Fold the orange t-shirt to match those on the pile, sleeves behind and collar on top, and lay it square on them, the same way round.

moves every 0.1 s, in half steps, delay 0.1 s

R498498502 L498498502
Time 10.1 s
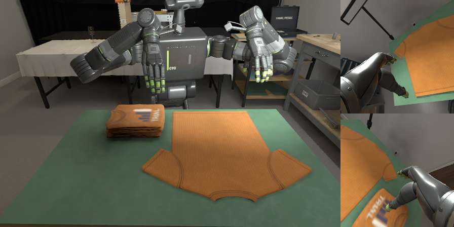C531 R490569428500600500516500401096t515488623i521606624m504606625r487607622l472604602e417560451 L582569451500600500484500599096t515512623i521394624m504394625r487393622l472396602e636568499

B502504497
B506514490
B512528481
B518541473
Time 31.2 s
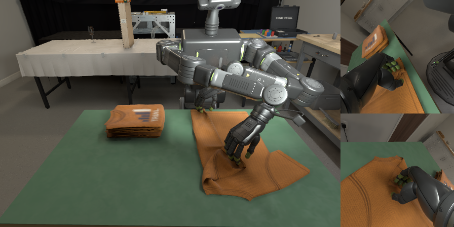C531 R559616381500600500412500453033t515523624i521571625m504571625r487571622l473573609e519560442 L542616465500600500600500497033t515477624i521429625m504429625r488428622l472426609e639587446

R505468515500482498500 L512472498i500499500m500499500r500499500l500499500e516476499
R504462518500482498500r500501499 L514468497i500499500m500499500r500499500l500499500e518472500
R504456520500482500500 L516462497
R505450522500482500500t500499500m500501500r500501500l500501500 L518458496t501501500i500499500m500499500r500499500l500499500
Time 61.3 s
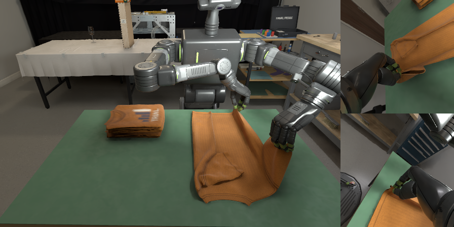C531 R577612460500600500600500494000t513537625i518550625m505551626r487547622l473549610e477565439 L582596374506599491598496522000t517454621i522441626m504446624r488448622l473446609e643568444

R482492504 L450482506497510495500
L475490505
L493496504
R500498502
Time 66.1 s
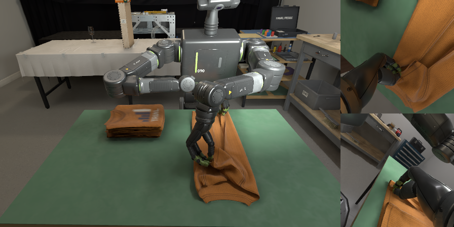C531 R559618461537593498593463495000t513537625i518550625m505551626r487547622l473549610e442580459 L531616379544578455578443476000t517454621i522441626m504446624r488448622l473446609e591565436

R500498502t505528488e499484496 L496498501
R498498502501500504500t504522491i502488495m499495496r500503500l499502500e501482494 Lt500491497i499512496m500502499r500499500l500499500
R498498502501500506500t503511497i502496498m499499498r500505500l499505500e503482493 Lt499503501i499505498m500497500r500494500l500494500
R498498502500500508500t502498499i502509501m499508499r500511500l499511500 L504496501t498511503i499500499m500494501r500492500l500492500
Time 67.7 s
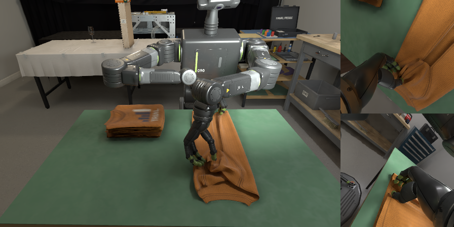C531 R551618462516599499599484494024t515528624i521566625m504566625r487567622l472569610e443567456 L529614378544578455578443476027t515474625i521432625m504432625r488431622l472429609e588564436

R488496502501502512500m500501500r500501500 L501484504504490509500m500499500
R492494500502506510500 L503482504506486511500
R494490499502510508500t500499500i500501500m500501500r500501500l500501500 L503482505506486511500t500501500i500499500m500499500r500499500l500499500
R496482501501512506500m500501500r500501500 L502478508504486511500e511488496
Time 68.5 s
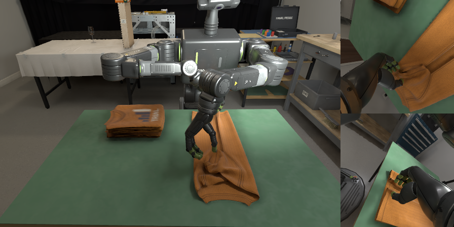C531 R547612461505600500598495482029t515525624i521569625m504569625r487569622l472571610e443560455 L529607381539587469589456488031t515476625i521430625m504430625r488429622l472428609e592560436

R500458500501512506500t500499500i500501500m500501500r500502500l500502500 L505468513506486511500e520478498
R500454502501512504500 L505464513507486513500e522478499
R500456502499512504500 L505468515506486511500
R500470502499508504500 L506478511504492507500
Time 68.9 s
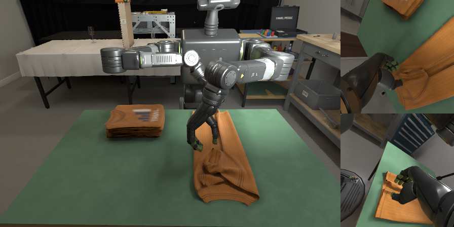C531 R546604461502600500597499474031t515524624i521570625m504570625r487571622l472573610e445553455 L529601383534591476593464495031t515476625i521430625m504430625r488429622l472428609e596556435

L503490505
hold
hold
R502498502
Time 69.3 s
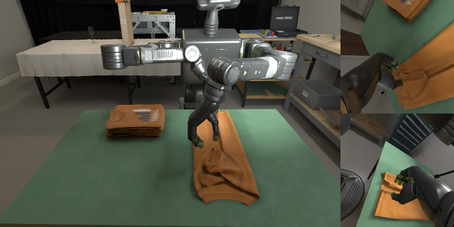C531 R546601461500600500596500471031t514524624i521570625m504570625r487571622l472573610e446550454 L529599384533592478594466497031t515476625i521430625m504430625r488429622l472428609e598555435

B496500500
B485499500
B469498499
B456498499
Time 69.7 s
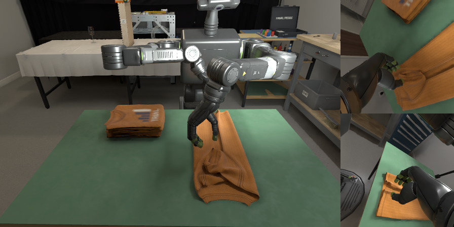C531 R546602464500600501596500471031t514524624i521570625m504570625r487571622l472573610e446550457 L529600387533592479594466497031t515476625i521430625m504430625r488429622l472428609e598555438

B448498499
B445498499
B449498499
B459498499
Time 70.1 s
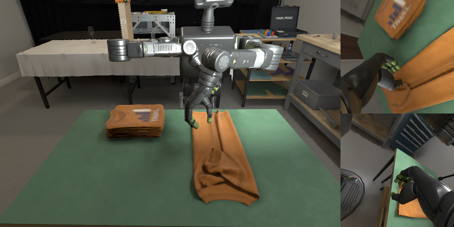C531 R546601489500600499596500471031t514524624i521570625m504570625r487571622l472573610e445550478 L528598411533592478594466497031t515476625i521430625m504430625r488429622l472428609e598555458

B473498500
hold
hold
hold
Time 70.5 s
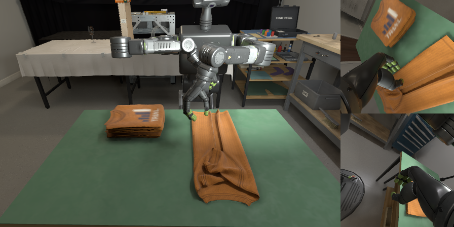C531 R545601498500600499596500471031t514524624i521570625m504570625r487571622l472573610e445550491 L528599421533592477594466496031t515476625i521430625m504430625r488429622l472428609e597555471

hold
hold
hold
hold
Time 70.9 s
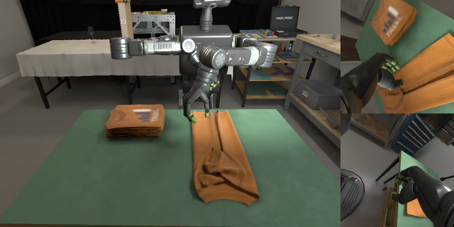C531 R545601497500600500596500471031t514524624i521570625m504570625r487571622l472573610e445550491 L528599420533592478594466496031t515476625i521430625m504430625r488429622l472428609e597555471

hold
hold
hold
hold
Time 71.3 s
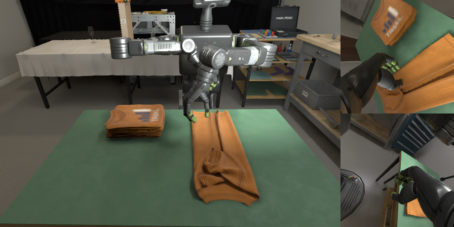C531 R545601497500600500596500471031t514524624i521570625m504570625r487571622l472573610e445550491 L528599420533592478594466496031t515476625i521430625m504430625r488429622l472428609e597555471

R496498499500504500500 L513496505500496502500
R490498492500508498500 L526496507501490506500
R487498488500510498500 L535498509502486508500
R485498487500510498500 L537498511502486508500
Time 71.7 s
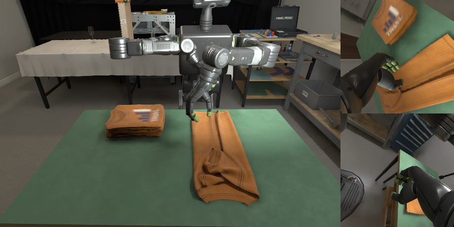C531 R544601496501600500595499468031t514524624i521570625m504570625r487571622l472573610e443550492 L531599421532593480595468500031t515476625i521430625m504430625r488429622l472428609e600555471

R483498485500512498500 L540498514502484510500
R480498484502514498500 L542496516502482510500
R480500482502516498500 L546496517502480512500
R479500480502518498500 L547496519502480512500
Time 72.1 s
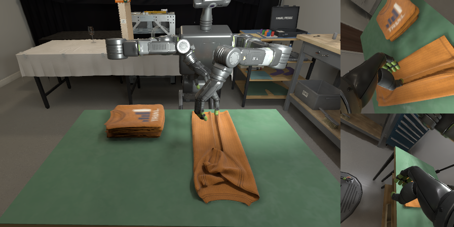C531 R540601492503600500591498459031t514524624i521570625m504570625r487571622l472573610e439552496 L539599424528595484596474511031t515476625i521430625m504430625r488429622l472428609e612557471

R479500480499518496500 L549498520503478514500
R479498480499518496500 L548498523503476514500e569504516
R479500478501520496500 L546498525505474513500
R479500476501522496500 L545496527505474513500
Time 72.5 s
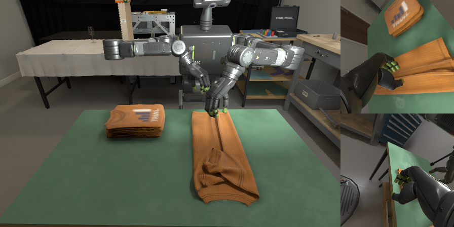C531 R536602488506600500585495448031t514524624i521570625m504570625r487571622l472573610e434554500 L548599428520597490595483527031t515476625i521430625m504430625r488429622l472428609e627559473

R481500475501522496500 L545498529505474515500
R483500477499520496500 L541498530503474516500
R485500477500522498500 L537498529503472516500
R487502476502522498500 L533498530503472516500
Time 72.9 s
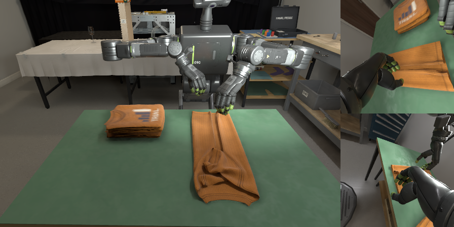C531 R532602482509600500576493435031t514524624i521570625m504570625r487571622l472573610e430556504 L556599434511599496589492544031t515476625i521430625m504430625r488429622l472428609e640561478

R491500475501522496500 L527498531505472515500
R493502477499522496500 L523498532503472514500
R497502478499522496500 L517500533501472512500
R500504480497522496500 L513504534499472513500
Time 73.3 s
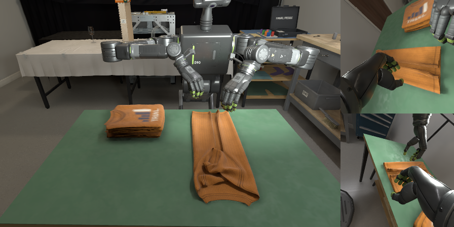C531 R530603477511599499564492424031t514524624i521570625m504570625r487571622l472573610e429557505 L561599440501600499579500561031t515476625i521430625m504430625r488429622l472428609e651563484

R502506479495522497500e508504488 L512510536496472511500
R502510481495520497500e510504488 L510516537496472509500
R502514481495520497500 L508520539496472509500
R500518482495520497500 L506524540496474509500e517514515
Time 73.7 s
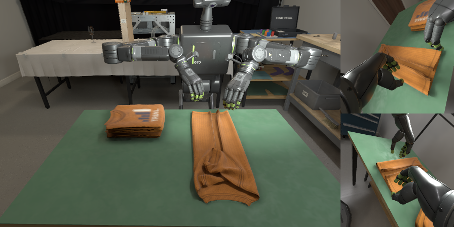C531 R530605473514599495552488415031t514524624i521570625m504570625r487571622l472573610e431558503 L563602447494600496565507576031t515476625i521430625m504430625r488429622l472428609e657565489

R501518484496518499500 L504526540496476509500
R501518485496516499500 L502526538497478507500
R503518485495516497500 L500526539497478507500
R503518487495516497500 L499524535497480507500
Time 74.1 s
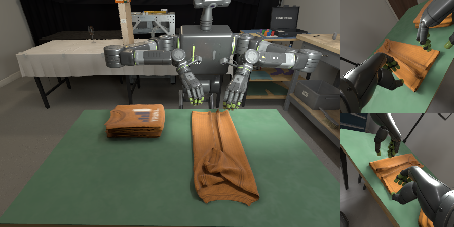C531 R530609469514599490541485410031t514524624i521570625m504570625r487571622l472573610e434562500 L564607455489599491550513585031t515476625i521430625m504430625r488429622l472428609e660569492

R502518489498514498500 L499524533497482507500
R502516489498512498500 L498520531497484505500
R502514489498510498500 L498518527497486505500
R500510492498510498500 L497516523499488504500
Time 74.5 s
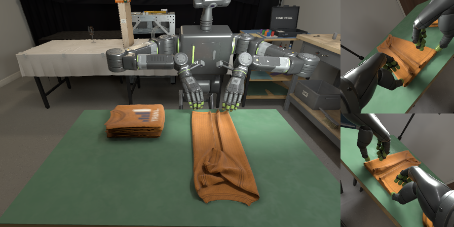C531 R531613466515598487531483407031t514524624i521570625m504570625r487571622l472573610e436566497 L563612461486598487538517591031t515476625i521430625m504430625r488429622l472428609e659574492

R501506496 L497510515498492502500
hold
hold
L500498502
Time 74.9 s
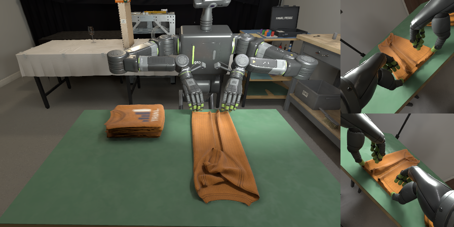C531 R531614465515598486528482406031t514524624i521570625m504570625r487571622l472573610e437567496 L563614463485598486534519592031t515476625i521430625m504430625r488429622l472428609e658577492

hold
hold
hold
R498498502 L498498502
R496498503
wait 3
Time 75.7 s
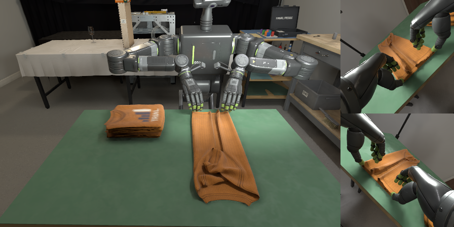C531 R531614465515598486528482406031t514524624i521570625m504570625r487571622l472573610e437567497 L563614463485598486534519592031t515476625i521430625m504430625r488429622l472428609e658577491

R500502502 L500502502
R500506500 L500506502
R500510500 L500512500
R500512500 L500514500
R500514502 L500514502
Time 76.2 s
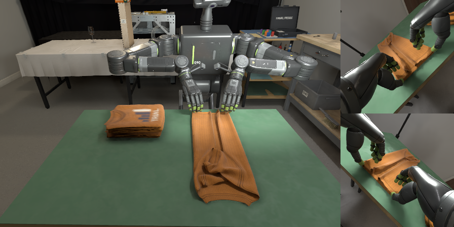C531 R531615464515598486528482406031t514524624i521570625m504570625r487571622l472573610e437568497 L563615463485598486534518592031t515476625i521430625m504430625r488429622l472428609e658578492

R500516502 L501514504e502502502
R500516502 L500516502
R500514502 L500514500
R500512502 L500512502
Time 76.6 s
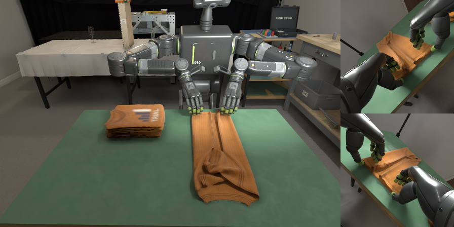C531 R531619464515598486528482406031t514524624i521570625m504570625r487571622l472573610e437571497 L563619463485598486534519592031t515476625i521430625m504430625r488429622l472428609e658579492

R500508502 L500508502
R500504502
Rt501499501
hold
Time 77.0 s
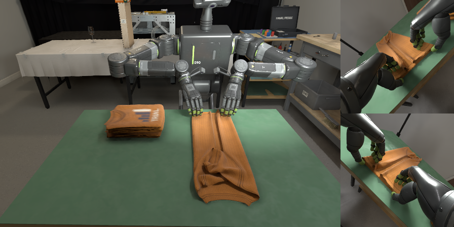C531 R531620465515598486528482406031t514524624i521570625m504570625r487571622l472573610e437572497 L563620463485598486534519592030t515475624i521430625m504430625r488429622l472428609e658580493

Rt501498501 L500506500t501502500
hold
R502504498498500500500t501502500i500499500r500495500l501496500 Lt501498500i500501500m500501500r500505500l500505500
Rt502510498i500495499m500498499r500494500l501494500 L500506498t501492499i500504499m500503499r500506500l500506500
R501504496496500501500t502519495i500491498m501495499 L500506498498500500500t502485497i500507499m500504499
Rt503525492i499488497m501493498 L499506496496500501500t502478493i500511497m500506498
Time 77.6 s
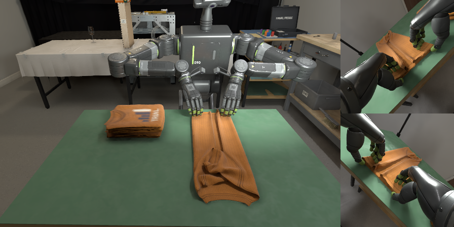C531 R531620465515598485528482406029t514526624i521569625m504570625r487568622l473570610e437572497 L563620463485598486534518592029t515475624i521431625m504431625r488433622l472431609e658580493

R501500496496500501500i499490498m500494499r500498500l500498500 L497502496t502479493i500511497m500506498r500502500l500502500
R502498500t501511496i500493498m500495499r500497500l500497500 L498498498496500499500i500509498m500506499r500503500l500503500
R502496500496500499500i500493498m500496499r500496500l500496500 L500498498496500499500
R502498498t501507498i500492498m500496500r500496500 L500498498496500501500t500492497i499507498m500504499r500503500l500503500
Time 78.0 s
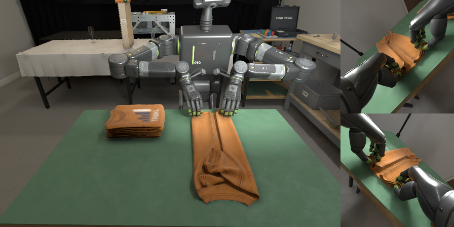C531 R531621463514598483528480406001t517545619i520560623m504563623r487564622l473566610e438573496 L562621462485598484534520592001t517455619i521440623m504437623r488437622l472435609e658581492

R500498498498500500500t500501500i500495499m500498500l500497500 Lt500491497i499508498m500504499r500503500l500503500
R502498498498500500500t499496503i500498500m500500501r500497500 L498498498498500500500i499509497m500504499r500503500l500503500
R502498498496500501500t499497502i500497500m500499501l500497500 L498500498496500499500t501490496m501504499r500503500
R502500498r500498500 L498500498t501489496i500510497m501504500r500503500l501502500
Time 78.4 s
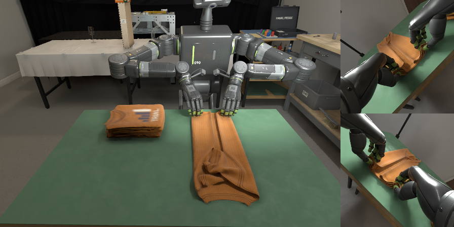C531 R531621463514597482528478407001t517544620i521560624m504561624r487560622l473562610e438573496 L562621461484597482534522591000t517454620i521440624m504440623r488440622l472438609e658582493

R502500498496500501500t500501500i500497500m500498500r500498500l500498500 L500498498498500500500i500511497l501502500
Rt500502500m500498500r500497500l500498500 L499498496496500501500m500504499
Lt501488495i499512496m500505499r500502500l500502500
R500498500t500503499i500497499l500498500 Li499513496r500502500l500502500
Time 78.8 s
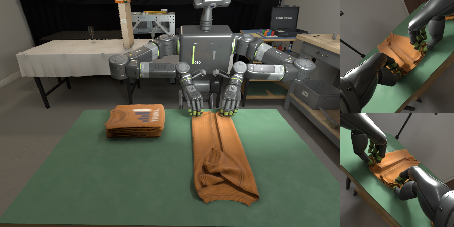C531 R532621462514597479529476407001t516542621i521558624m504559624r487557622l473559610e438573496 L562621461485597480534524591000t517454620i521440625m505442624r488443622l473441609e658582493

Rt500504499i500496499m500498500r500498500 Lt501487494r500502500l500502500
Rt500503499 Lt501486494m500505498r500502500l500502500
R500500500l500499500 Li500513495
Rt500504499m500498499
Ri499496499l500499500 Lt501485493i499514495m500505498r500501500l500501500
Rt500505498i499495498
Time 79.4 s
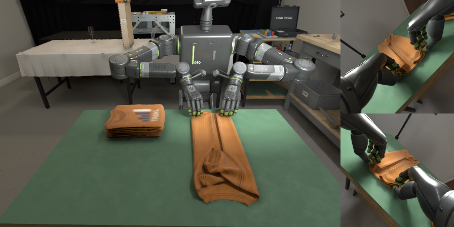C531 R532621462514597479529476407000t516543622i521557625m504558624r487555622l472556610e438573496 L562621460484597479534525591000t517454621i521441625m504443624r488446622l472444609e657582492

Rt500508497i499493498m500497499r500499499 Lr500501500
Rt500510496i500492497l500499500 Ll500501500
Rt501513495i500491497m500496499
R500498502t501516493i499489496m500495498r500499500
R500492502t501517492i499488495 L500492500m500505498
R500484502t501517492 L500484500
R500478500500502498500t501511496i500491497m501496499l500499500 L500478500502500500500r500501500
R500474500t500504499i500495498m501498499 L500474500502500502500m501505498
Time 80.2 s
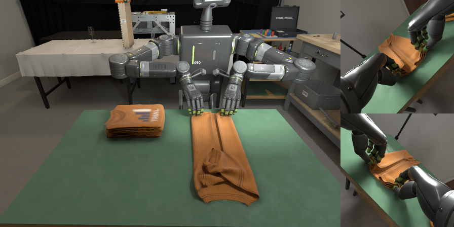C531 R532619462514597479528476407000t516544622i521557625m504557625r487553621l472555610e438573496 L562619460485597480534525591000t516454621i520441625m504444624r488447622l472445609e657582492

R500470498502500500500r500499500e500474498 L500472500i500514495
R500470498502500500500i499494498 L500470498502498502500
R499468496502502500500 L499468496
R499468496502502500500 L499466494t501484493i499514495
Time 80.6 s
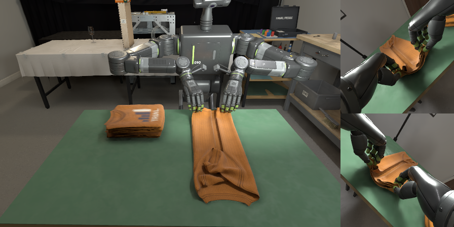C531 R532614461515597480527477407000t516543622i521557625m505557625r487553621l472555610e438568495 L562614460484597481533523591000t516454621i521441625m504444624r488447622l472445609e657579491

R500462492502500500500 L498462492502500500500
R500462490504500499500 L500462492m500505498e498470492
R499458488 L499458488502500502500r500501500l500501500e499468494
R497458486504502497500 L499458486504500501500i499515494
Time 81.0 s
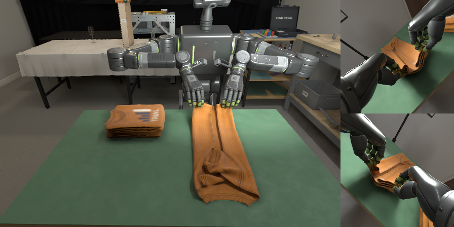C531 R532607459515597482527479406000t516543622i520557625m505557625r487552621l472555610e438564495 L562607458484597482533522592000t516454621i521441626m504444625r488447622l472445609e657574490

R498454482 L499456484m500506497
R498458482502502500500 L498458482502498502500
R500472490502500500500 L499470488
R499488496
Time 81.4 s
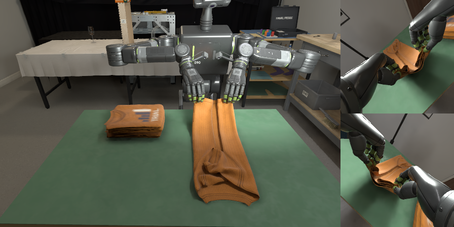C531 R531598455516597484525480405000t516543622i520557625m505557625r487552621l472555610e438559495 L561598454483597485532520593000t516454621i521441626m504444624r488448622l472446609e656569489

hold
hold
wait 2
R499486496 L501488496502500500500
R496476491502502500500 L502476489
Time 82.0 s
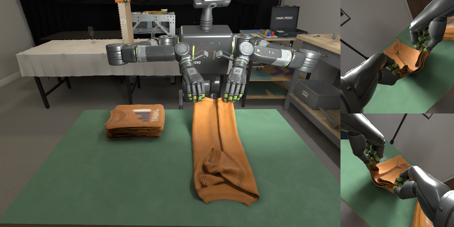C531 R531598455516597484526480405000t516543622i520557625m505557625r487552621l472555610e438558495 L561598454483597485532520593000t516454621i521441626m504445624r488448622l472446609e656568488

R495464485 L503464483502500500500
R493460479502502500500 L502460479
R495456475504502499500 L503456475502498502500
R494456471 L502454471504498501500
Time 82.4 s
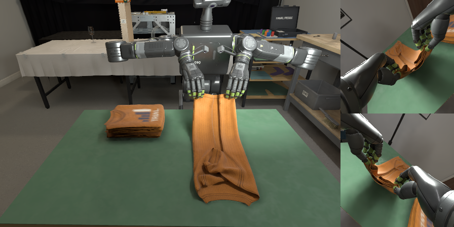C531 R530591451516598485524482405000t516543622i520557625m505557625r487552621l472555610e438555496 L562591450483598486532519593000t516454621i521441626m504445624r488448622l472446609e656565488

R493454467504502499500 L503454465504498501500e491470494
R492454463504502499500 L502454461504498499500
R493456458504502499500 L503456458504498501500
R493462457506504499500 L501460457506500501500
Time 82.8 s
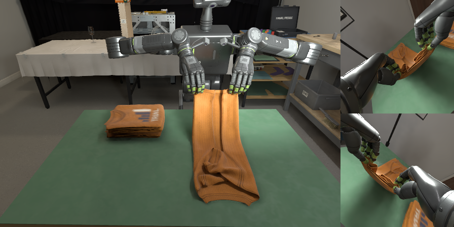C531 R529582443516598489523485404000t516543622i520557625m505557625r487552621l472555610e439551495 L562582442483598490530515594000t516454621i521441626m504445624r488448622l472446609e654559486

R494464454506504499500e514480491 L501464455506500501500
R495468456505504497500 L501468455504498501500m501505498
R495470458504504497500 L499472457505498503500
R496474460504504497500 L500476459504498501500
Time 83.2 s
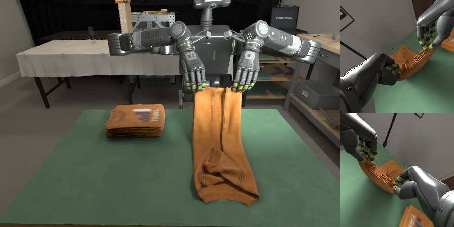C531 R528575434518598493520489403000t516543622i520557625m505557625r487552621l472555610e442547493 L563575433482598494529511595000t516454621i521441626m504445625r488448622l472446609e650556484

R497480466504504499500 L499480465504498501500t502484492
R499486474 L499486474
R499490486 L499490486
hold
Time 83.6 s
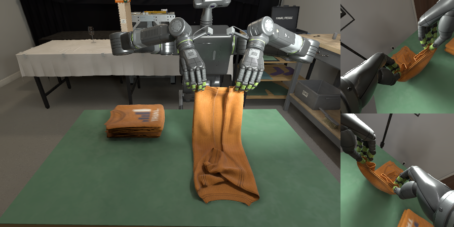C531 R527572427518598495518491402000t516543622i520557625m505557625r487552621l472555610e446546491 L562572426482598497529509595000t516454621i521441626m504445625r488448622l472446609e646555482

hold
hold
hold
hold
B506500500
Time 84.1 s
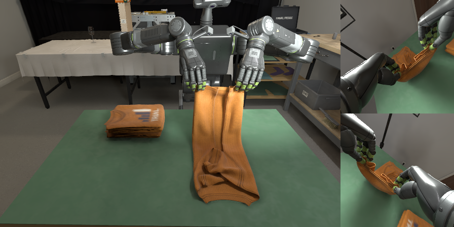C531 R527572427518598494518491402000t516543622i520557625m505557625r487552621l472555610e446546491 L562572425482598496529509595000t516454621i521441626m504445625r488448622l472446609e646555482

R500498502502500500500 B517499500
B529499500
B540499500
B548499500
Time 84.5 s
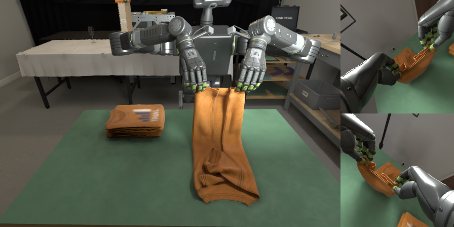C531 R527571421518598495518491402000t516543622i520557625m505557625r487552621l472555610e446546484 L562571420481598496528510595000t516454621i521441626m504445625r488448622l472446609e645555475

B552498500
B552498500
B548498500
L499494506500500500500 B542499500
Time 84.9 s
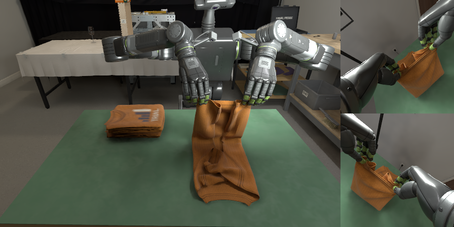C531 R525572398518598495518492402000t516543622i520557625m505557625r487552621l472555610e444546462 L560572397482598496528509595000t516454621i521441626m504445625r488448622l472446609e644555453

B533499501
B521499501
B509500500
hold
